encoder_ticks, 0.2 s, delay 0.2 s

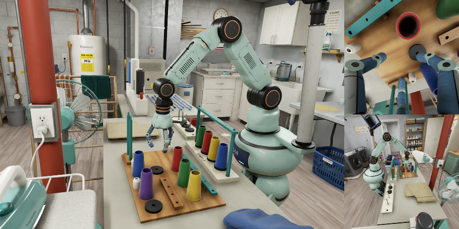R joints -5 28 103 -1 41 -29, 476 43 107, -1 0 -100, 82 57 -1, 69, tips 0 -43 147, 37 21 147, -37 21 147. Torso joints 270. Base. Camera 683 919 525, -26 -92 -29, -97 25 5
1990,2367,3219,2032,2519,1719,69,0,-43,147,37,21,147,-37,21,147,270,0,0,2048

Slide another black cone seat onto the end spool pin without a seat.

1945,2465,3147,2027,2489,1805,70,0,-43,147,37,21,147,-37,21,147,270,0,0,2048
